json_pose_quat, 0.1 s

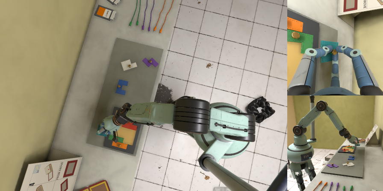R 446 470 93, 23 75 -62, 92 5 40, 11, tips 0 -16 146, 10 5 146, -12 7 147. Camera 342 231 1023, 7 -7 -100, -75 -66 0
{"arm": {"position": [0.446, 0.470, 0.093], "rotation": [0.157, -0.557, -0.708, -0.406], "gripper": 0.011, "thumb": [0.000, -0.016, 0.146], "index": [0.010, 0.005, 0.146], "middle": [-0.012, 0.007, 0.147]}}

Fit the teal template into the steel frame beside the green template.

{"arm": {"position": [0.425, 0.433, 0.089], "rotation": [0.153, -0.563, -0.703, -0.407], "gripper": 0.000, "thumb": [0.000, -0.011, 0.144], "index": [0.004, 0.002, 0.143], "middle": [-0.004, 0.002, 0.143]}}
